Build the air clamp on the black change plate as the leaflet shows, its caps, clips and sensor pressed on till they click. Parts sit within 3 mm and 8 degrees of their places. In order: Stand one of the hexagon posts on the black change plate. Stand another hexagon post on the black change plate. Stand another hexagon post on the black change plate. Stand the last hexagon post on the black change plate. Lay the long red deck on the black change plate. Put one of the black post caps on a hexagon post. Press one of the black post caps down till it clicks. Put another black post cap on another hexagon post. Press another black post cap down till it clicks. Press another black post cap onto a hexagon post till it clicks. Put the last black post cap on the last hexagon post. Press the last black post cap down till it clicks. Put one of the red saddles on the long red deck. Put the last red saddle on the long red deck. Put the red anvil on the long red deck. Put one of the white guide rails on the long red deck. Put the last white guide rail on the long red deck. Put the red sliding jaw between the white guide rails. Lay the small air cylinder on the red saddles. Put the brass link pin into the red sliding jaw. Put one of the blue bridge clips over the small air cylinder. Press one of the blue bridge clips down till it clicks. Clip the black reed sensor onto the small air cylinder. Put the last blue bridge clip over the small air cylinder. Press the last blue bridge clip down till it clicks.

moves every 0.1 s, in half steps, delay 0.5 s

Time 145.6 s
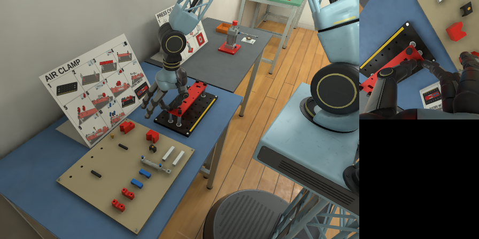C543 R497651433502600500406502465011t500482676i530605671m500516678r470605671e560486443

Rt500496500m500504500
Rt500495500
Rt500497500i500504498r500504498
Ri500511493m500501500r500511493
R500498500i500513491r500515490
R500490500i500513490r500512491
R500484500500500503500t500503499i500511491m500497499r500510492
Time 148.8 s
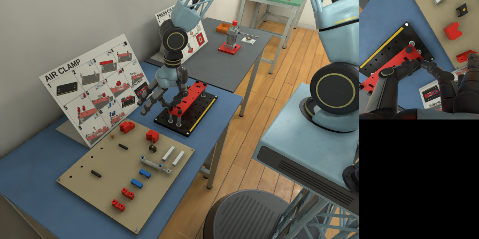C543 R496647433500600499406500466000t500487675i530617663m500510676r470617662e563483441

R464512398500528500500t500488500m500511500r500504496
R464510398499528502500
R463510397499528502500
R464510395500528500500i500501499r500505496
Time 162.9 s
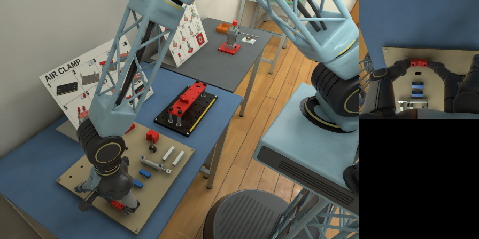C543 R460667337500600499414501550037t500468676i530625657m500529678r470625657e516502372

R515448534i500492506r500492506
R531446566i500492505m500477492r500492505
R542456594i500492505r500492505
R548472609i500492505r500492505
R549480614i500492505r500492505
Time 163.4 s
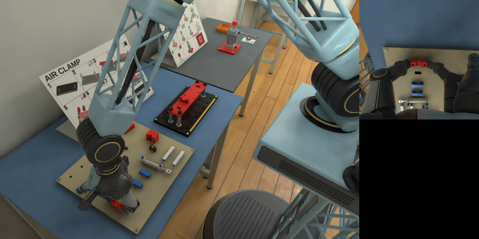C543 R460665337500600499414501550034t500469675i530617663m500527678r470618663e517501373

R549480617i500492504r500492504
R551480618
R551480616i500496502r500496502e549472567
R551480616i500496502r500496502e552474567
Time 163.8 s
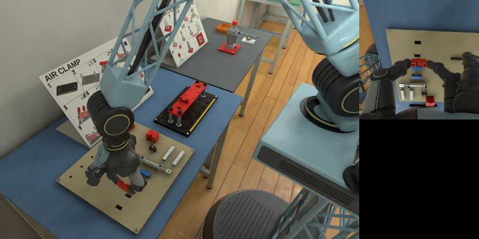C543 R467654353500600499413500550034t500470675i530607670m500527678r470607670e528488385

R551480616500498500500e554476561
R551480616e555478556
R551480616e556480555
R551480616e558482553
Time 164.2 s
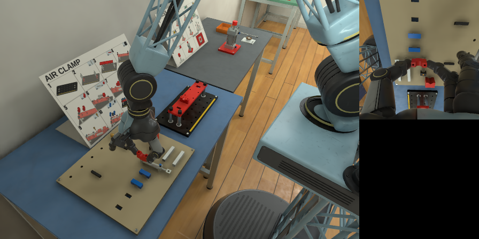C543 R478649378500600499413500550034t500470675i530598675m500527678r470598675e539481399

R550480613e556486549
R547482608e552488544
R542488597e544492538
R534506578e524502535
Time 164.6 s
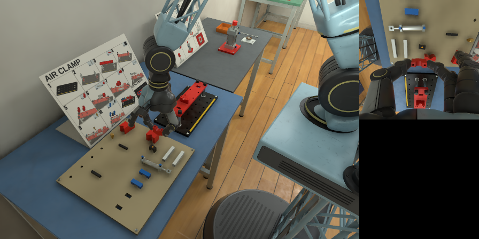C543 R488646400499600498413500549034t500470675i530595676m500527678r470595676e548477409

R525522556503502500500e503510530
R514530531e489514522
R504528511e482514511
R502516501e485508504
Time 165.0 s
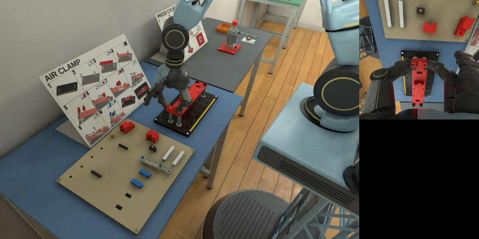C543 R500641427499600498413500549034t500470675i530595677m500527678r470595677e563474423

R500506500e493502500
Re497500498
hold
hold
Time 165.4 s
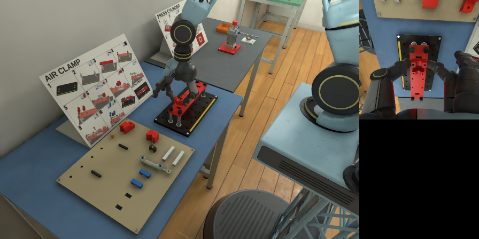C543 R504645437499600499413500550034t500470675i530594677m500527678r470595677e563476428

R500500500
hold
hold
R500502500
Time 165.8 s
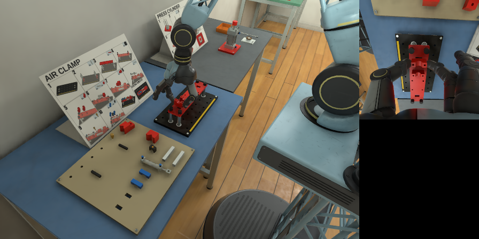C543 R504647437499600499413500550034t500470675i530594677m500527678r470595677e561477428

R503504500499498502500
hold
R502504501
R500506500
R500508500
R500510500
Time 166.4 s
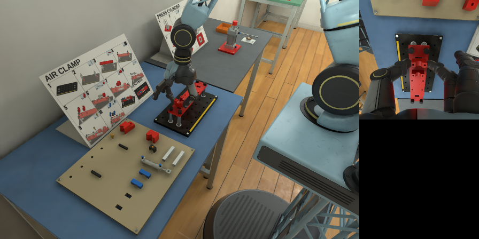C543 R504647437499600499413500550034t500470675i530594677m500527678r470595677e561477428

R500510500
R500510500
R500510500
R500508500
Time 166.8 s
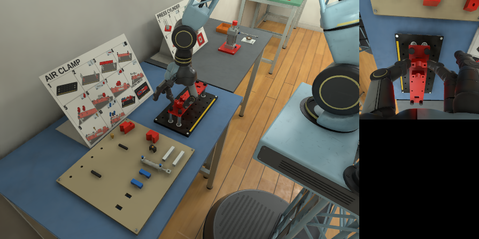C543 R504649437498600499413499549034t500470675i530594677m500527678r470595677e561478429

R500500500
hold
hold
hold
